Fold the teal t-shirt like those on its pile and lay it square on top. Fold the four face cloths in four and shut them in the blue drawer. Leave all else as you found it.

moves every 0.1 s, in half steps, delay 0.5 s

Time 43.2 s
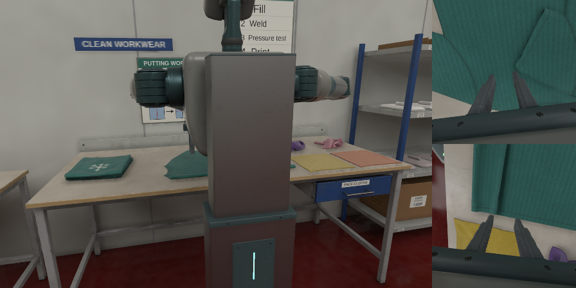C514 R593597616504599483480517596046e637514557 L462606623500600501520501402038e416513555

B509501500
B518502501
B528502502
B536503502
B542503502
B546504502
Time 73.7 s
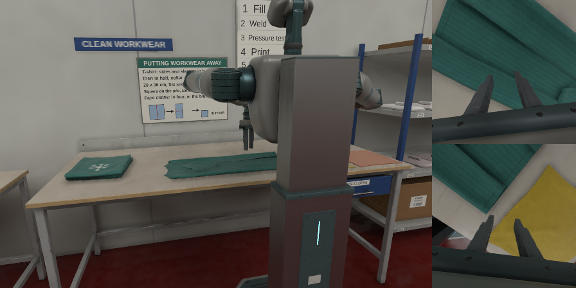C514 R610606597500600500577500564045e693532592 L546604624500600499433500426047e475506592

R462516487500532502500 L580522546502540500500
R465516490500532500500 L585524543502540500500
R469516491500528500500 L582522535502536498500
R475514492500524500500 L576520527502532498500
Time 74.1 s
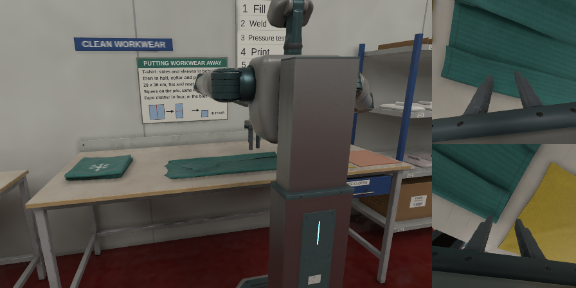C514 R603608596501600500587499549050e686537596 L557606635500600499417499444050e490510595

R481510494502520500500 L559514519502526498500
R485506495502514500500 L544510512502520500500
R491504496500508500500 L525504506
R495500497500504500500
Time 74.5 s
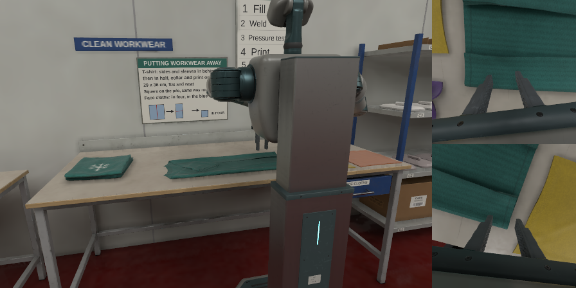C514 R596611594500600499595500532050e680542598 L571610643500600499406499465050e507517596

L502500500
hold
hold
hold
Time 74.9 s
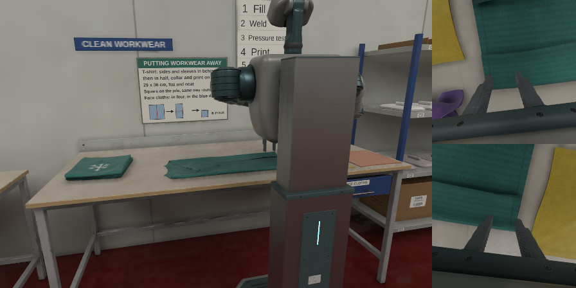C514 R593613594500600500598500521050e677544599 L581613646500600499402500479050e519521595

hold
hold
L499496496
hold
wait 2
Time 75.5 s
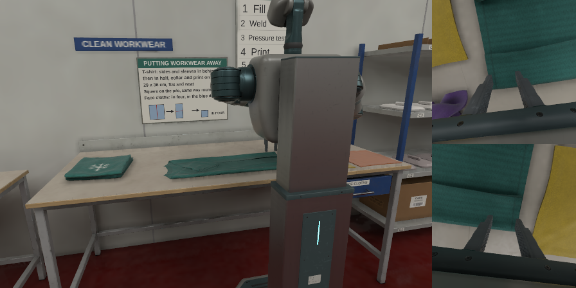C514 R593613594500600500598500520050e677544599 L583614646500600500402500480050e519522595

R496510501 L497508497e508504500
R495522503 L495520497500502498500
R493530503 L495528497
R495530503 L494528499
R496522501 L497520497
L497510497
hold
